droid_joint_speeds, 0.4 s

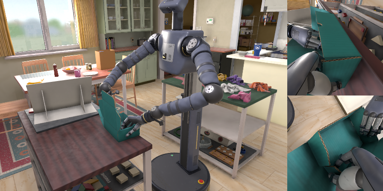R joints 53 22 -76 74 74 -58 -69, 541 -47 849, 29 -15 -95, -28 93 -24, 22, tips 19 46 122, 21 59 123, 1 108 125, -12 106 121, -27 99 105. L joints 33 53 -77 102 -10 -14 7, 508 167 855, 73 6 -68, -12 99 -5, 5, tips 14 -38 125, 21 -58 125, 5 -58 125, -13 -59 122, -28 -59 110. Torso joints 811. Base. Camera 901 1135 1468, -44 -83 -34, -88 47 -2

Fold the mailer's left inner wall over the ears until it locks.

[0.00, 0.00, 0.00, 0.00, 0.00, 0.00, 0.00, 0.93, 0.000, 0.000, 0.000, 0.000, 0.000, 0.000, 0.000, 0.000, 0.000, 0.000, 0.000, 0.000, 0.000, 0.000, 0.000, -0.12, -0.08, 0.13, 0.04, -0.20, -0.25, -0.05, 1.00, 0.015, -0.063, -0.038, -0.002, 0.040, -0.016, 0.002, 0.016, -0.005, 0.001, 0.005, -0.002, 0.000, 0.004, -0.001, 0.000, 0.000, 0.000, 0.000]
